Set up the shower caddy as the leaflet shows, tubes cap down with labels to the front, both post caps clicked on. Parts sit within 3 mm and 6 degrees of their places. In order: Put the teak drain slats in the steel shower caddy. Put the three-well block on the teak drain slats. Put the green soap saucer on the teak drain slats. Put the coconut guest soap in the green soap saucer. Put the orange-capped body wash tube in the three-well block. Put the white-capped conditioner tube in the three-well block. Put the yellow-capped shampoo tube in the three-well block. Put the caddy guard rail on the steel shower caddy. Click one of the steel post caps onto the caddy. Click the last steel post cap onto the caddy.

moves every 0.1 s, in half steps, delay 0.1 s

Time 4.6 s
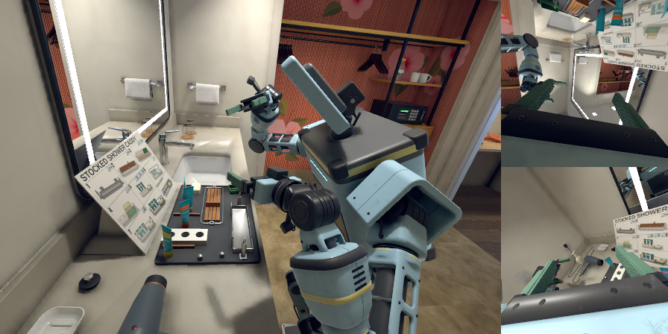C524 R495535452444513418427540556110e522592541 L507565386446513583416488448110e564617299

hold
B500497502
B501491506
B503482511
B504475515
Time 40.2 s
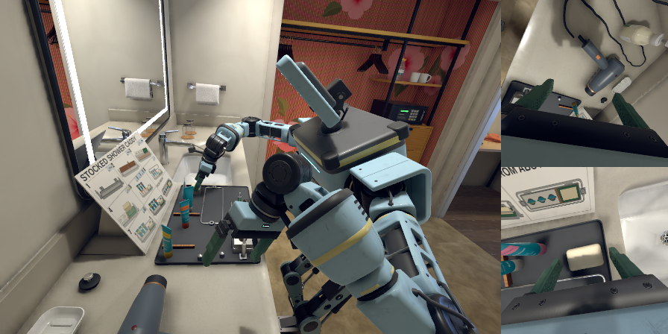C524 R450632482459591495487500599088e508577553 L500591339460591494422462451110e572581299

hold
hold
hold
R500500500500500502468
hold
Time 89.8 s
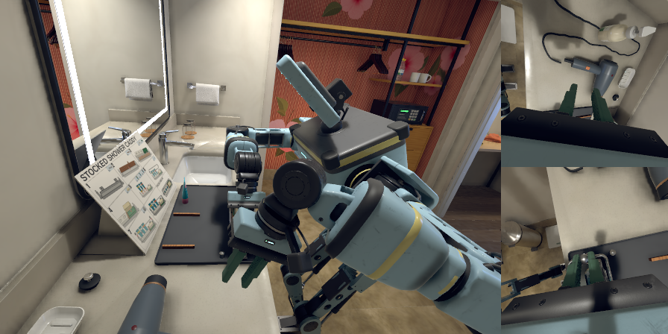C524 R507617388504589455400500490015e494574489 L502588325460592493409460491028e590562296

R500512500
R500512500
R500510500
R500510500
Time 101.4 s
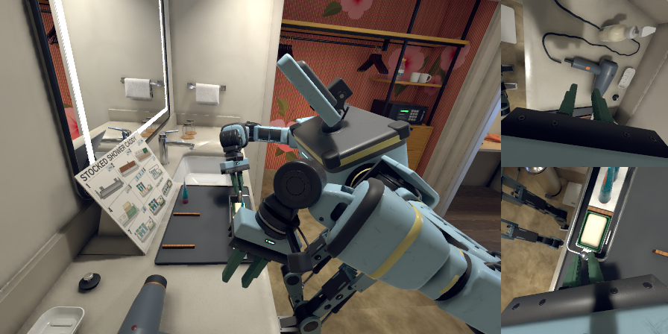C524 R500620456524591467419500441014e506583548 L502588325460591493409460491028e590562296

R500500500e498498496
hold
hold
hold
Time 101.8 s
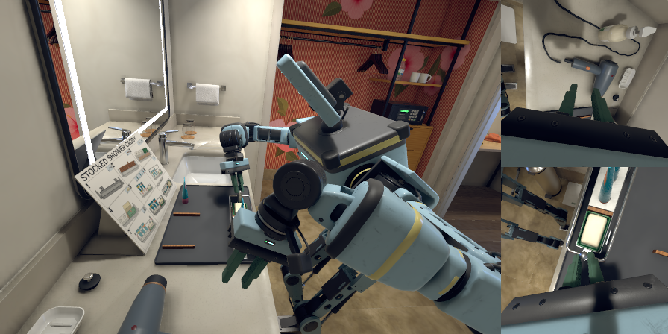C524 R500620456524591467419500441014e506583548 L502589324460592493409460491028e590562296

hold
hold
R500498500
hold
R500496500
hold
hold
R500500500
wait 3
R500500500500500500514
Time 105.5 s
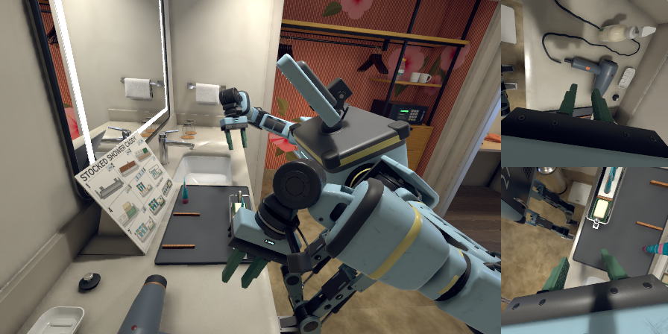C524 R496584485524591467419500441060e517568563 L502588324460592493409460491028e590562296

hold
hold
hold
hold
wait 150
done
